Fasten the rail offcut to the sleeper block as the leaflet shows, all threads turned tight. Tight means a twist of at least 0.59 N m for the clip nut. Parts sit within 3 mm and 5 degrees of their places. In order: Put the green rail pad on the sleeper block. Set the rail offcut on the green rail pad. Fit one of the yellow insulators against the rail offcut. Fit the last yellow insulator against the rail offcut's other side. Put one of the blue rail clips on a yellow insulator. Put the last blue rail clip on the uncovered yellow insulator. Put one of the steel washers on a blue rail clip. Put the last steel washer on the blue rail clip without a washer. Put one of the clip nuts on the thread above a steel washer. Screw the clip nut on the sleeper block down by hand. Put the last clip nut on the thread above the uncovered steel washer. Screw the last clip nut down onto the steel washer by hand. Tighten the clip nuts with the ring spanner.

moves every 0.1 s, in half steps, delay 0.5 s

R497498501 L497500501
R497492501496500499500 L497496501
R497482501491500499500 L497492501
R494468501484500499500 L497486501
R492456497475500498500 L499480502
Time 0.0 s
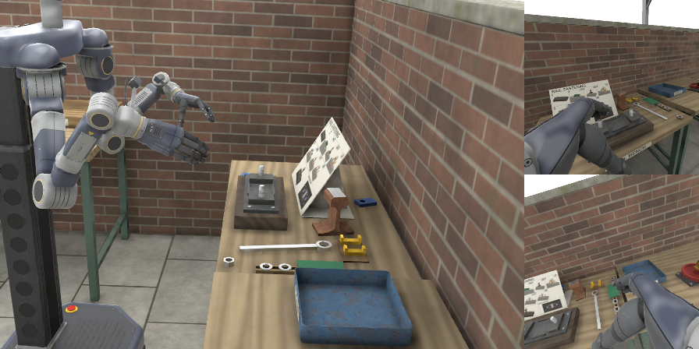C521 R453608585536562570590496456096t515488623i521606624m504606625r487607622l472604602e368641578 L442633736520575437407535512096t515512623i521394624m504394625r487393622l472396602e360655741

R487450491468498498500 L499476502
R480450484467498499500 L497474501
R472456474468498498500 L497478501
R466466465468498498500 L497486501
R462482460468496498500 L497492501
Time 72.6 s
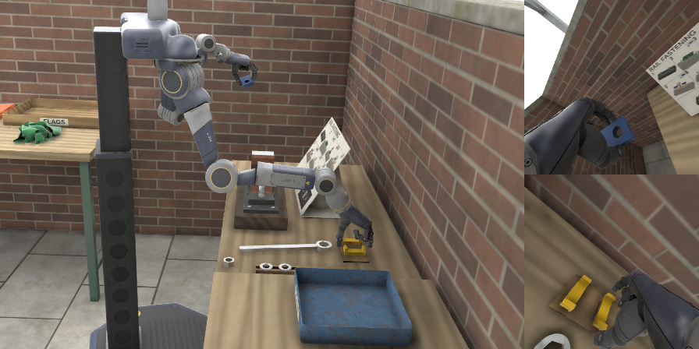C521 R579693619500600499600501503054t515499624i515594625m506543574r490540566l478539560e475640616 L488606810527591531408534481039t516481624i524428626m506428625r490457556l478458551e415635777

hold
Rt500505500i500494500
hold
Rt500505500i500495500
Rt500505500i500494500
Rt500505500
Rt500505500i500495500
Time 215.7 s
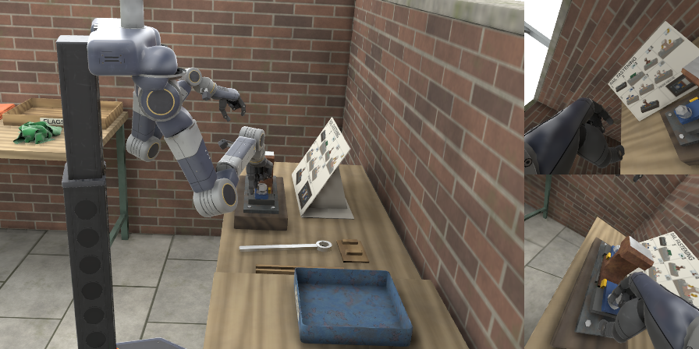C521 R500671675500600500525500597022t515518624i516568624m507544574r490540566l478540559e476639577 L479630753527591531408534479027t515482624i515425625m506456574r490460566l479461560e403645695

R482498462i499493499
R462500477i500491499
R451500498i502490499
R447500522i502493500
R463502538
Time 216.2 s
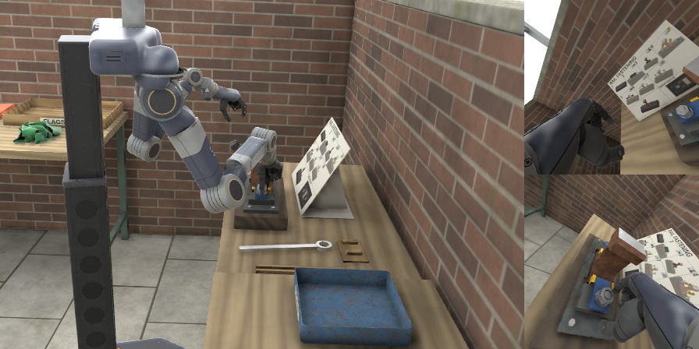C521 R509672673500600500526500597030t515518624i515584626m507544574r490540566l478540559e478637577 L480630753526591531408534479027t515482624i515425625m506456574r490460566l479461560e403645695

R496504538i500506501
R523504530i500508501
R542502509i499509501
R549500487i498510501
R543500469
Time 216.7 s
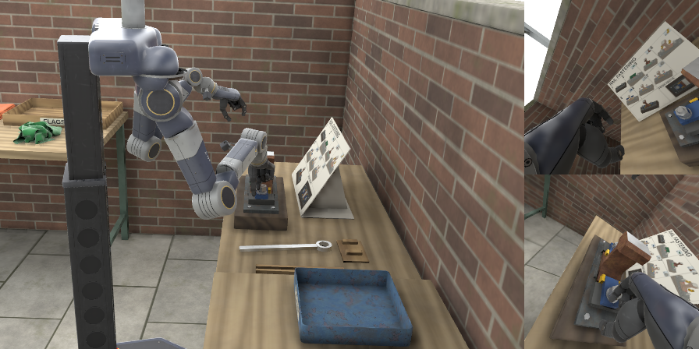C521 R500671673500600500526500597022t515518624i516567624m507544574r490540566l478540559e474640575 L479630752527591531408534479027t515482624i515425625m506456574r490460566l479461560e403645694

R520500460i498496500
R489500463i499493500
R465500474i500492500
R452500492i502491500
R446500516i502492500
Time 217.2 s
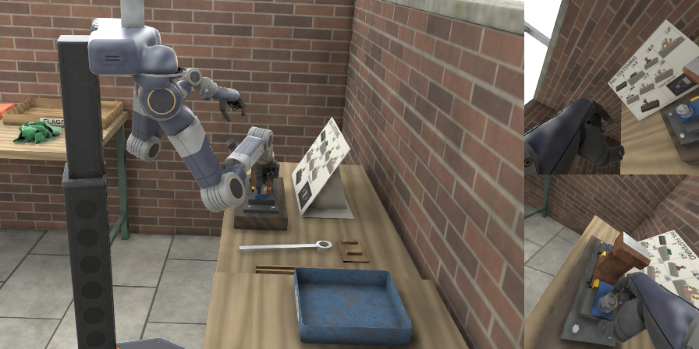C521 R507672676500600500525500597030t515518624i515583626m507544574r490540566l478540559e479637578 L480630753527591531408534479027t515482624i515425625m506456574r490460566l479461560e403645695

R459502535
R489504541i501505501
R518502531i500507501
R538502516i499509501
R546500492i498509500e523486498
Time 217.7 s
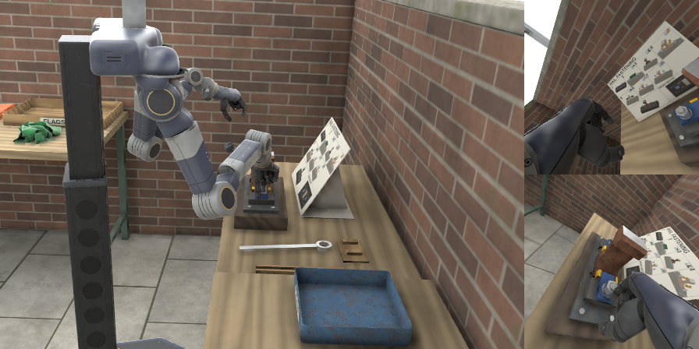C521 R502672670500600500527500596023t515518624i515568625m507544574r490540566l478540559e472641574 L480630752527591531408534479027t515482624i515425625m506456574r490460566l479461560e403645694

R549500473i498506500
R526500462i498497499
R496500459i499493499
R471500471i500491499
R455498489i501491500
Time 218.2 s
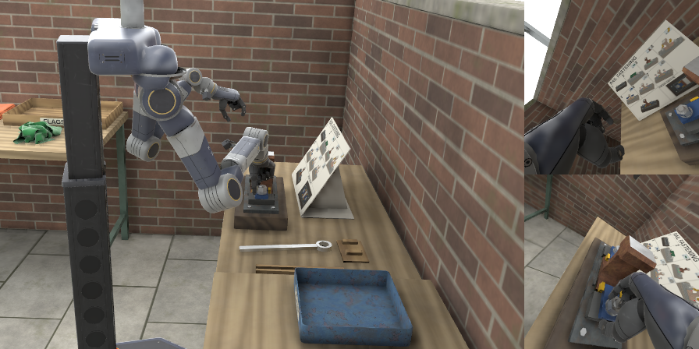C521 R505672677500600500525500597029t515518624i516581626m507544574r490540566l478540559e478637578 L479630753527591531408534479027t515482624i515425625m506456574r490460566l479461560e403645695

R447500510i502492500
R453502531i501498500
R483502539i501504501
R513502535i500506501
R534502518i500508502
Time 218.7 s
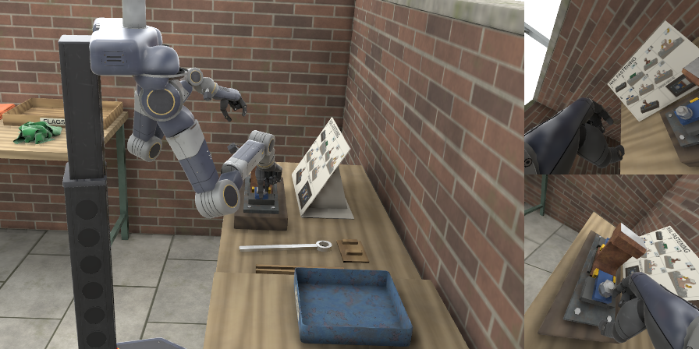C521 R507673669501600500527500596028t515518624i513578625m507544574r490540566l478540559e475639573 L480630752527591531408534479027t515482624i515425625m506456574r490460566l479461560e403645694

R546502500i499509501
R551500479i498509501
R536502464i497500500
R504500459i498494500
R476498464i499492500
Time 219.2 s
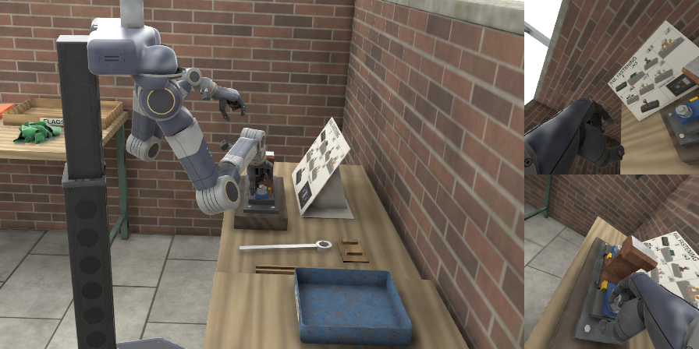C521 R501673676500600499525501597023t515518624i517569624m507544574r490540566l478540559e476639577 L479630753527591531408534479027t515482624i515425625m506456574r490460566l479461560e403645695

R458498484i500491499
R447500503i502485499
R446500524i504479499
R443498539i504476499e518492520
R437492537i505477498
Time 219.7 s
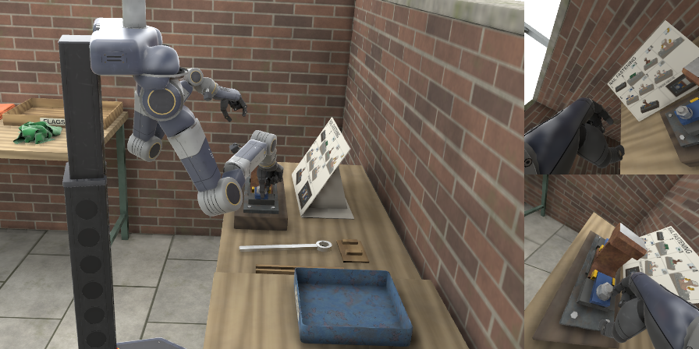C521 R508673670501600500526500596032t515518624i512587626m507544574r490540566l478540559e475639574 L481630753526591531408534479027t515482624i515425625m506456574r490460566l479461560e403645694

R434484530i505477498
R460472516i506469498
R509462508i502485498
R540476512i499506501
R553494519i498513502
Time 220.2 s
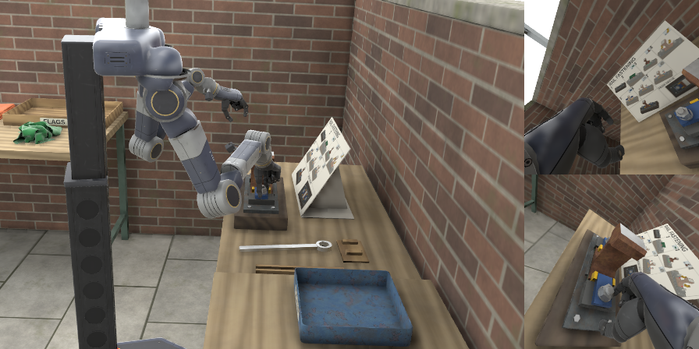C521 R507673673502600500532500595033t515518624i512588625m507544574r490540566l478540559e475640575 L482630752526591531408533479027t515482624i515425625m506456574r490460566l479461560e403645694

R532500514i498513502
hold
R494496498
hold
hold
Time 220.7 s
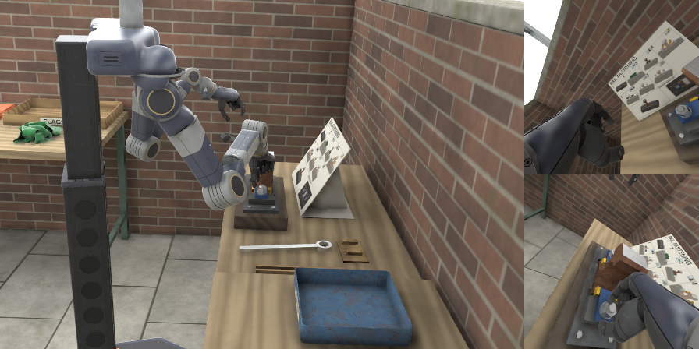C521 R504666679500600499526500597021t515518624i517566624m507544574r490540566l478540559e480636580 L479630753527591531408534479027t515482624i515425625m506456574r490460566l479461560e403645695

hold
R501502498
R501502498
hold
R498498496
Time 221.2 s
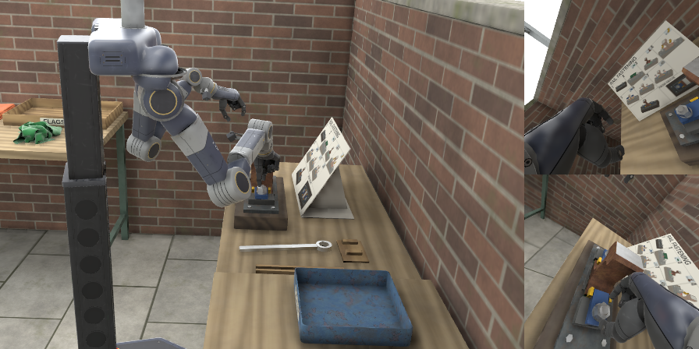C521 R506666680500600500526500597026t515518624i515575625m507544574r490540566l478540559e483634582 L479630753527591531408534479027t515482624i515425625m506456574r490460566l479461560e403645695

hold
hold
R499508497
R499518497
R498522496
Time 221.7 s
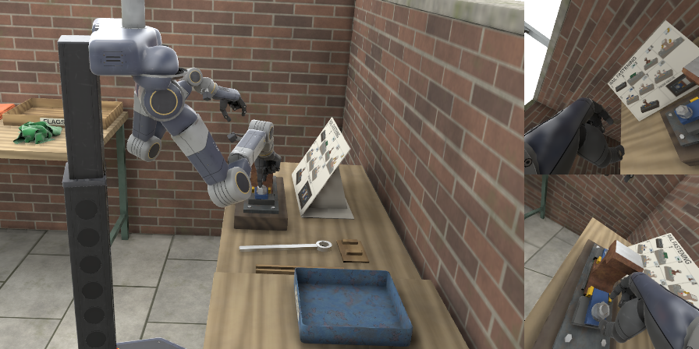C521 R507667680500600500526500597026t515518624i515575625m507544574r490540566l478540559e482634582 L480630753527591531408534479027t515482624i515425625m506456574r490460566l479461560e403645695

R496522495
R497518493
R499512487
R511504473
R518500462
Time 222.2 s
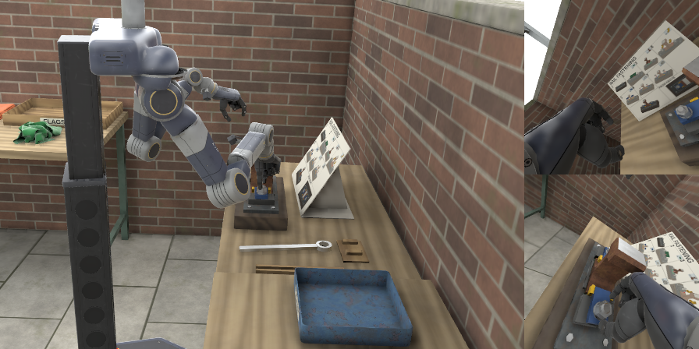C521 R507670680500600499526500597026t515518624i515575625m507544574r490540566l478540559e482635581 L480630753527591531408534479027t515482624i515425625m506456574r490460566l479461560e403645695

R509500458
R494500459i500495500
R474500470i501493500
R460498485i501493499
R452500504i502493499e489504498
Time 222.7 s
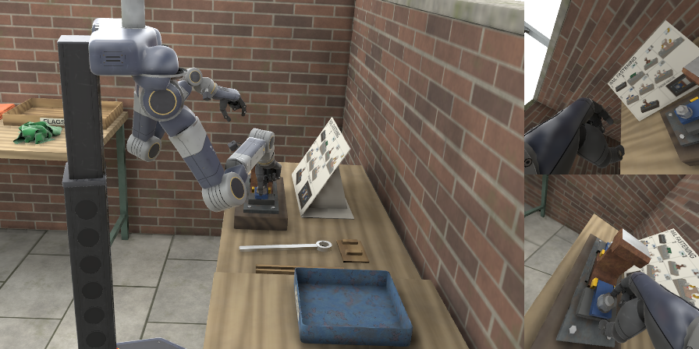C521 R508673676500600500526500597028t515518624i515579626m507544574r490540566l478540559e479637579 L480630753527591531408534479027t515482624i515425625m506456574r490460566l479461560e403645695

R445500521
R439494522i503491500
R436484520
R443470527i504492500
R457458539i504491499
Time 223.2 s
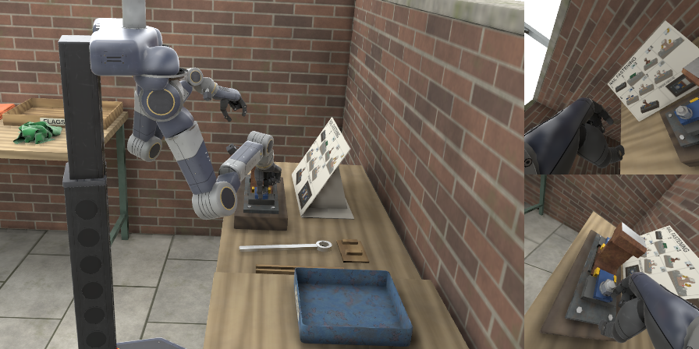C521 R507673668502600500528500596028t515518624i513579625m507544574r490540566l478540559e473640573 L480630752526591531408534479027t515482624i515425625m506456574r490460566l479461560e403645695

R480466559
R537488552i500503500
R535500533i499506501
R519500508i498506501
hold
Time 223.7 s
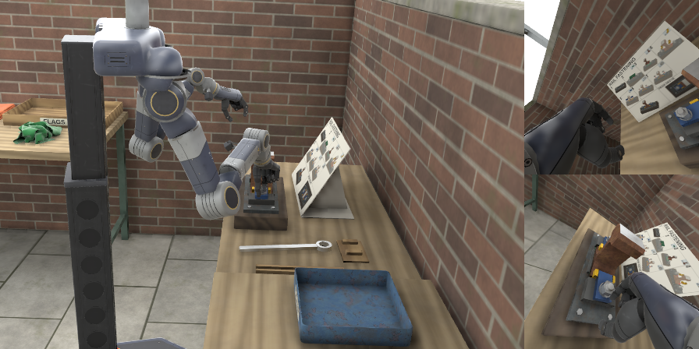C521 R504670671500600499531501595024t515518624i515570625m507544574r490540566l478540559e474640574 L481630752526591531408534479027t515482624i515425625m506456574r490460566l479461560e403645694

hold
hold
hold
R497500501
R496498499
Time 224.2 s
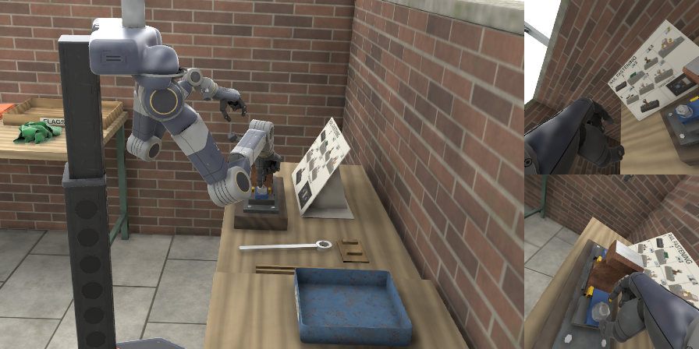C521 R507667680500600499526501597026t515518624i515575626m507544574r490540566l478540559e482634582 L480630753526591531408534479027t515482624i515425625m506456574r490460566l479461560e403645695

hold
R497498498
hold
hold
R504492498502502501500
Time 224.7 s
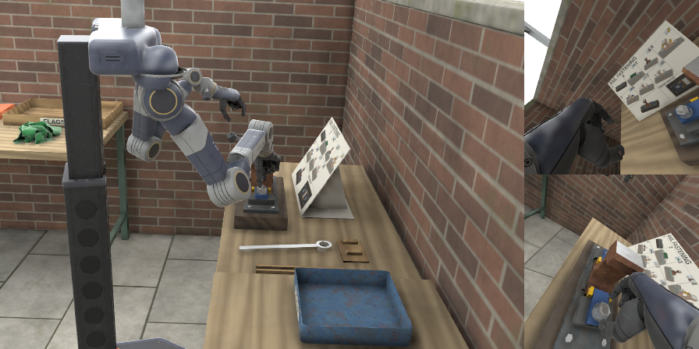C521 R506667680500600500526500597026t515518624i515575626m507544574r490540566l478540559e482634582 L480630753527591531408534479027t515482624i515425625m506456574r490460566l479461560e403645695

R512484496503504499500
R530480491508516496500
R544484489512528493500
R541490486512528493500
R532496488512526493500
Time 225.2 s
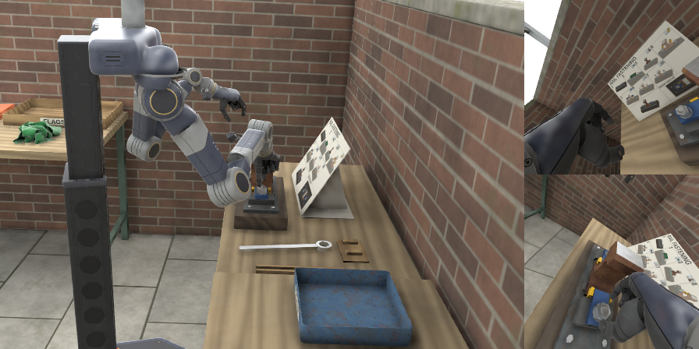C521 R506667680500600500526500597026t515518624i515575626m507544574r490540566l478540559e482634582 L480630753527591531408534479027t515482624i515425625m506456574r490460566l479461560e403645695

R526500491512526493500
R523498491512524493500
R514498493
R503500495501504498500
hold
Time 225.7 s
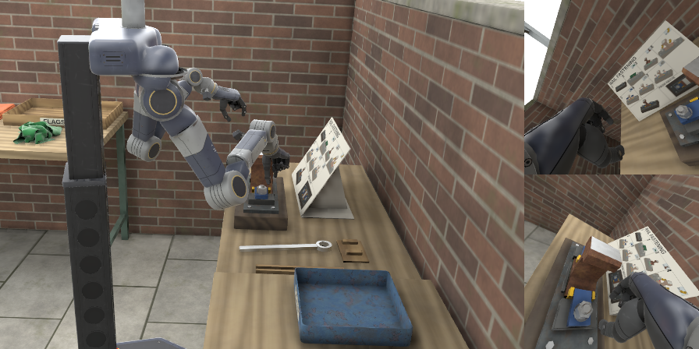C521 R516663678505600508544491590026t515518624i515575626m507544574r490540566l478540559e480636580 L480630753527591531408534479027t515482624i515425625m506456574r490460566l479461560e403645695

R498498499
R498498499
Rt500497501i501505501m499500504
Rt500488501i503515501m498505522
Rt500478500i504523500m498528543
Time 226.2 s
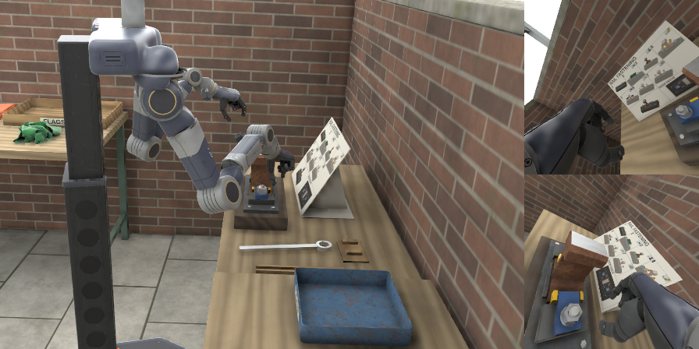C521 R520663677510599513555484582026t515518624i515575626m507544574r490540566l478540559e476639578 L480630753527591531408534479027t515482624i515425625m506456574r490460566l479461560e403645695

Rt500475498i504520498m501551543
Rt500481497i504514497m503551526
Rt500490498i504508498m501536507
Rm500517500
Rm499508500
hold
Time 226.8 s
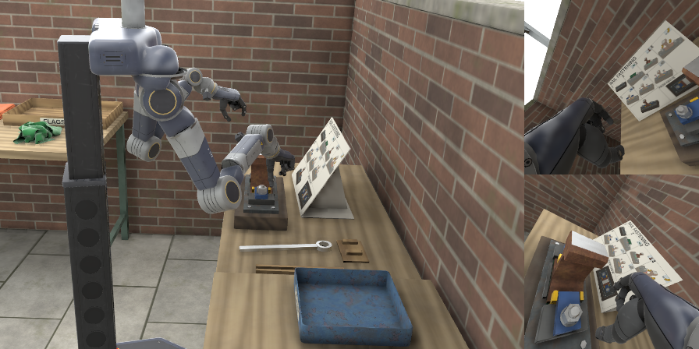C521 R520663678510599513555484582071t515498625i519598626m506569618r490540566l478540559e476639578 L480630753527591531408534479027t515482624i515425625m506456574r490460566l479461560e403645695

R499496497502502501500t500504501i500492501m500495500
R499488494503510499500t500512501i500485501m500488500
R498476492506518499500t500514501i500486501m500488500
R498462484510532499500t500513500i501488500m500488500
R500452476513542502500t500512500i500488500m500488500
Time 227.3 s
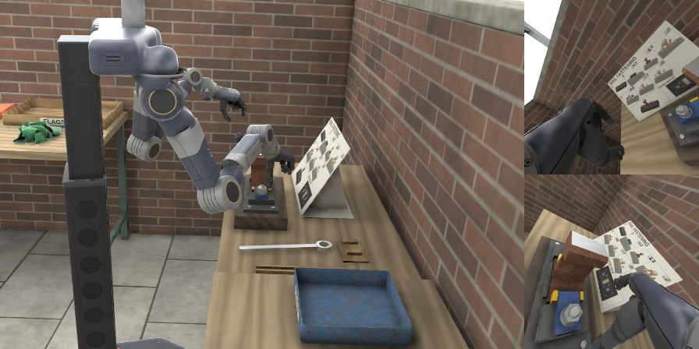C521 R520663678510599513555484582096t515487623i523606624m506606625r490540566l478540559e476639578 L480630753527591531408534479027t515482624i515425625m506456574r490460566l479461560e403645695

R501452462516548501500t500513500i500489500m500488500
R504460452514550500500t500513500i500488500m500488500e477512494
R505470446513548502500t500511500i500493500m500488500
R507480440512548503500t500508500i500495500m500495500
R506490437511550505500t500502500i500496500m500495500
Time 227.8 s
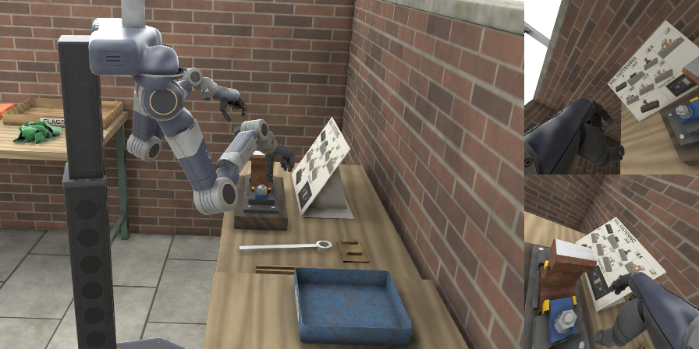C521 R520657675512598516570480569070t515504624i524587626m506591625r490540566l478540559e474640579 L480630753527591531408534479027t515482624i515425625m506456574r490460566l479461560e403645695

R506498437510550507500t500502500i500497500m500497500
R506508437506548509500t500502500
R507516440506548509500t501511498i500494499m500495499r500501498l501500499
R507522442506548509500t500502500i500499500m500499500r500501500l501499500
R506528444505548511500t500498500i500501500r500500501
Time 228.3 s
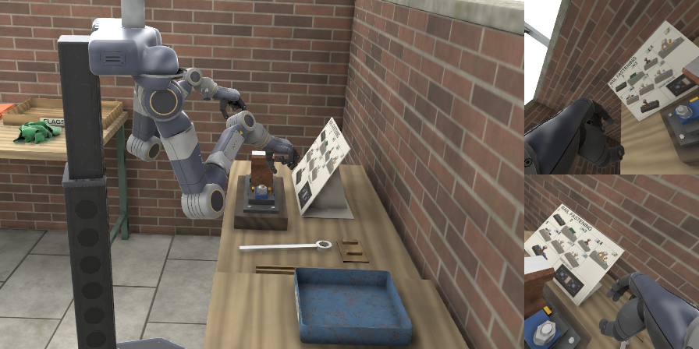C521 R522648662520596522593475527039t515520624i523574626m506575625r490540566l478540559e466643577 L480630753527591531408534479027t515482624i515425625m506456574r490460566l479461560e403645695

R507534447506548509500l500500501
R505538450506548509500i500502500
R504544455506550509500
R505546460506550509500
R505550465505548511500
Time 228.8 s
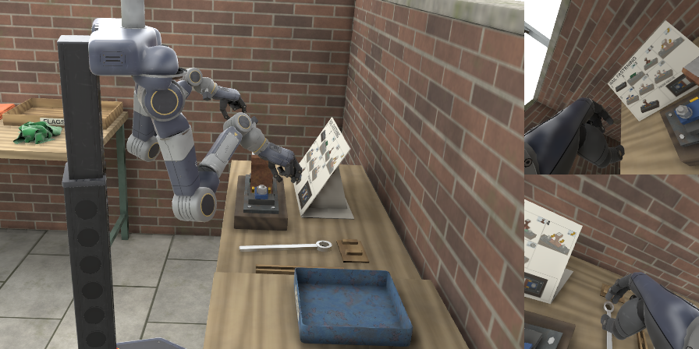C521 R525653644521596519595484475030t515525624i524569625m506570625r490540566l479539559e459646577 L480630753527591531408534479027t515482624i515425625m506456574r490460566l479461560e403645695

R504554469503548514500
R505556475500550517500
R503556481499550519500
R503558485497548519500
R503558488494548520500
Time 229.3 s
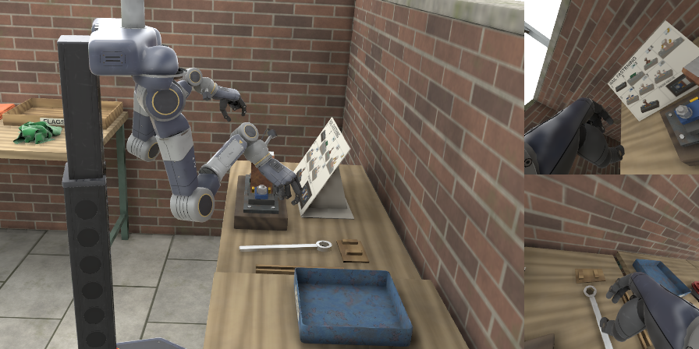C521 R527665632521597515574494433034t515522624i524571625m506571625r490540566l479539560e459646578 L480630753527591531408534479027t515482624i515425625m506456574r490460566l479461560e403645695

R503554492493544517500
R501546496494538516500
R499530497495526511500
R499516497498514506500
R499506497501506503500
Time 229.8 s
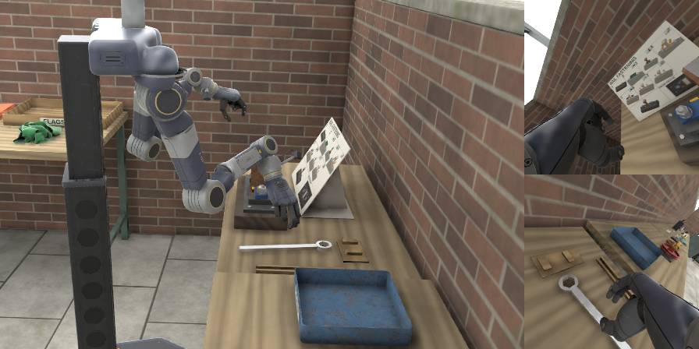C521 R527680627510599506540502408034t515522624i524571625m506571625r490540566l479539560e466643585 L480630753527591531408534479027t515482624i515425625m506456574r490460566l479461560e403645695

hold
R499500497500500500500
hold
hold
hold
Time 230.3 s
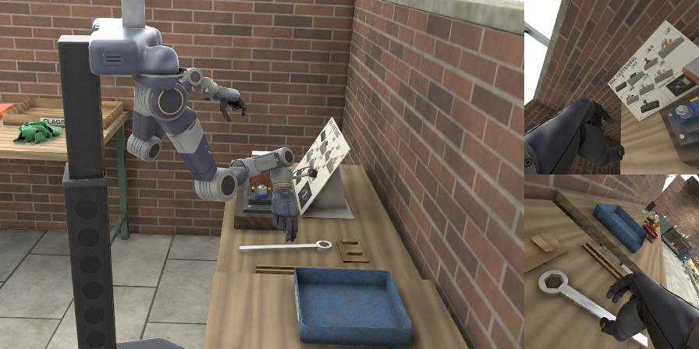C521 R528690626500600501514501401034t515522624i524571625m506571625r490540566l479539560e473637594 L480630753527591531408534479027t515482624i515425625m506456574r490460566l479461560e403645695

hold
hold
hold
R501498496
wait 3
R499508497
R499516497
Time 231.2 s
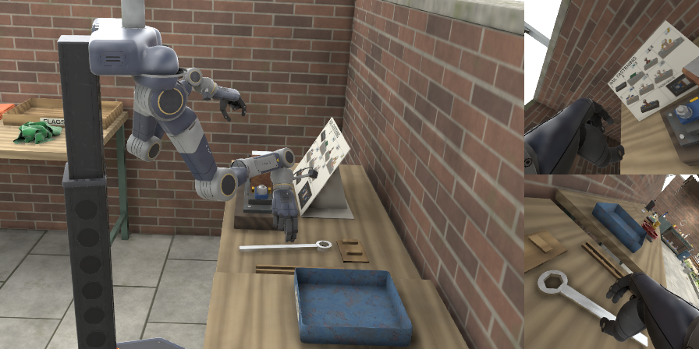C521 R528690626500600500514500401034t515522624i524571625m506571625r490540566l479539560e473637594 L480630753527591531408534479027t515482624i515425625m506456574r490460566l479461560e403645695

R498526499
R498532499498500499500
R499530497
R499524497
R499516497
R499508497
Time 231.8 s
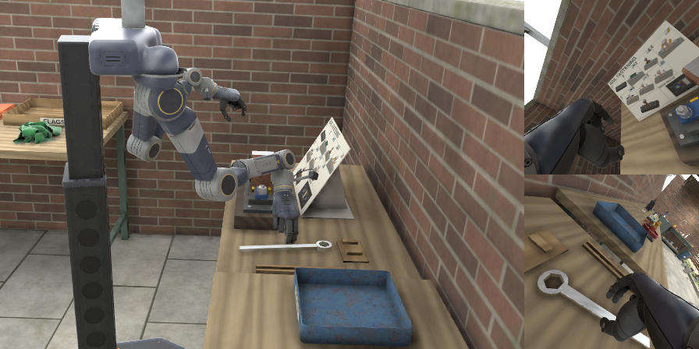C521 R528692626500600500514500401034t515522624i524571625m506571625r490540566l479539560e473637594 L480630753527591531408534479027t515482624i515425625m506456574r490460566l479461560e403645695

hold
R498500499
hold
Rt500500501
Rt500503501i500496500m500496500
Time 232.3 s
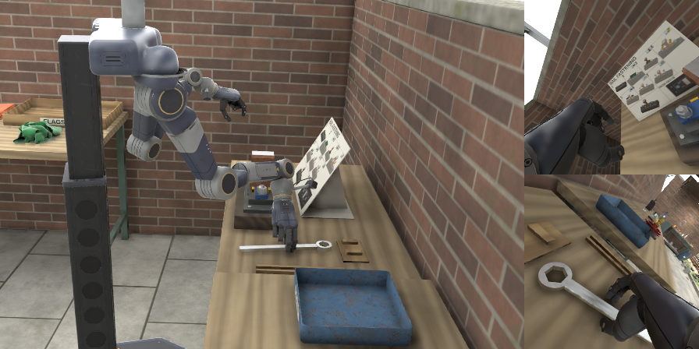C521 R528699626500600499514499401034t515522624i524571625m506571625r490540566l479539560e473637596 L480630753527591531408534479027t515482624i515425625m506456574r490460566l479461560e403645695

Rt500504500i500495500m500495500
Rt500506500i500495500m500495500
Rt500506500i500495500m500495500
Rt500505500i500495500m500495500
Rt500506500i500495500m500495500
Rt500506500i500495500m500499500
Rt500507500i500499500
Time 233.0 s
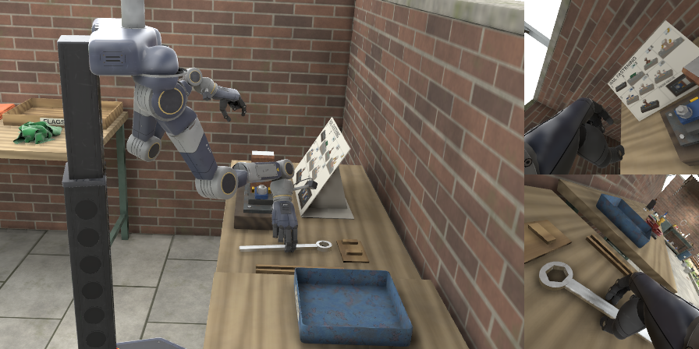C521 R528699626500600500514500401028t515524625i524568625m506567625r490540566l479539560e473637596 L480630753527591531408534479027t515482624i515425625m506456574r490460566l479461560e403645695

Rt500504499i500498499m500498499
Rt501511497i499495498m500494498r500500499l500500499
Rt501517494i499490497m500491496r500500497l500500497
Rt502522492i498488496m500489495l501500497
Rr500500497
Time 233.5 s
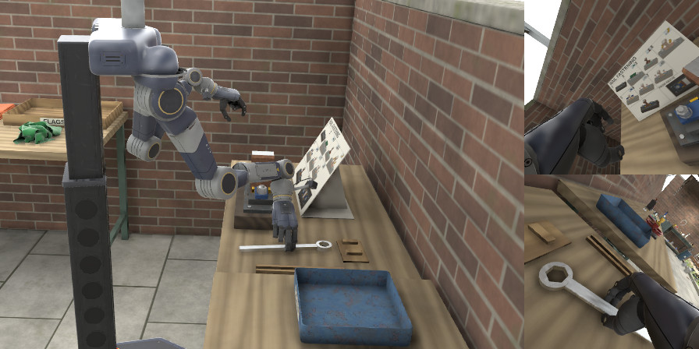C521 R528699626500600500514500401018t515530626i524562626m506563626r490540566l479539560e473637596 L480630753527591531408534479027t515482624i515425625m506456574r490460566l479461560e403645695

Rr500500497l501501498
Rr500500497l501500498
Rr500500497l500500498
Rr500500497l500500498
R498500496
R498494496r500501497l500501498
R498486496e508496496
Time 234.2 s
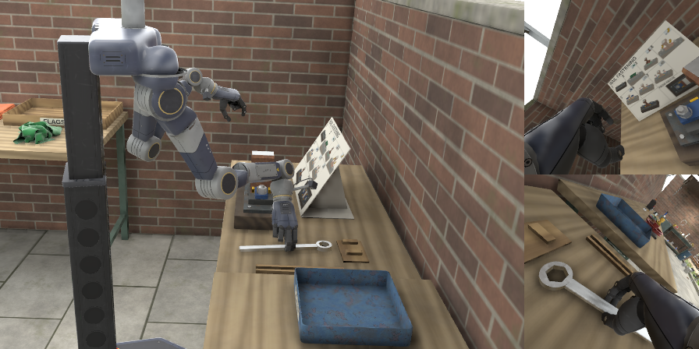C521 R528699626500600500514500401014t515532625i524561625m507561625r490540562l479540556e473637596 L480630753527591531408534479027t515482624i515425625m506456574r490460566l479461560e403645695

R499468497e507498493
R501452498500496500500r500501499l500501499
R499446502500484500500
R499446502499476497500
R497454501499470497500r499501499
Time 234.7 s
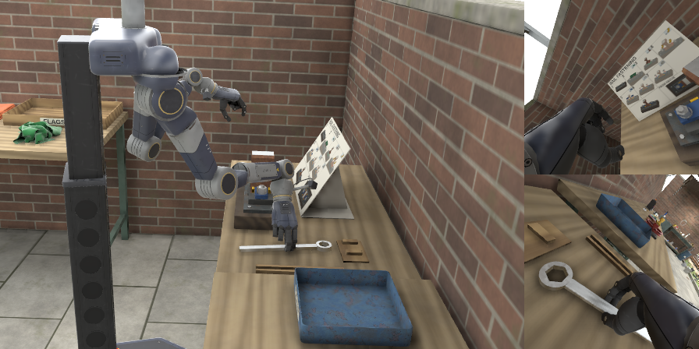C521 R528699626500600500514500401014t515532625i524561625m507561625r490540558l479540553e473637595 L480630753527591531408534479027t515482624i515425625m506456574r490460566l479461560e403645695

R497462501498466499500
R499464502498466499500
R499466504497466498500
R499466504497466498500
R498466506498466499500
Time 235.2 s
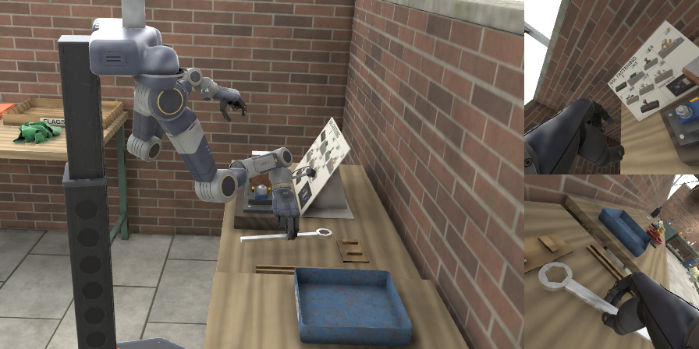C521 R528688626501600499524499403014t515532625i524561625m507561625r490541557l478542551e472638592 L480630753527591531408534479027t515482624i515425625m506456574r490460566l479461560e403645695

R498466506498466499500
R497466508498466499500
R499466509498466499500
R499468509497466498500
R499468509497468498500
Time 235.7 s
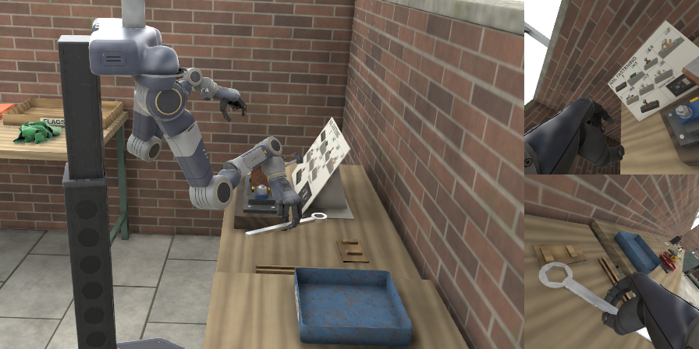C521 R528678628503600498557497418014t515532625i524561625m507561625r490542556l478542551e469641585 L480630753527591531408534479027t515482624i515425625m506456574r490460566l479461560e403645695

R498468513498466499500
R498470513498466499500
R499470516498466499500e505498489
R500470517497466498500e508498488
R499472519497466498500
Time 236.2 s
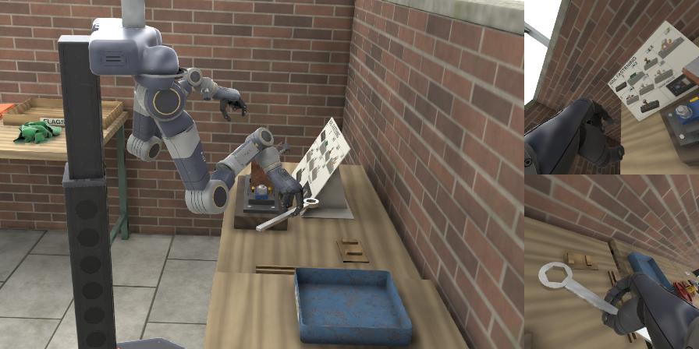C521 R528671630504600496579494438014t515532625i524561625m507561625r490542556l478542551e467642582 L480630753527591531408534479027t515482624i515425625m506456574r490460566l479461560e403645695

R498474521497466501500
R498474521497466501500
R497476522496466499500
R498478525496466499500
R499480526497468501500
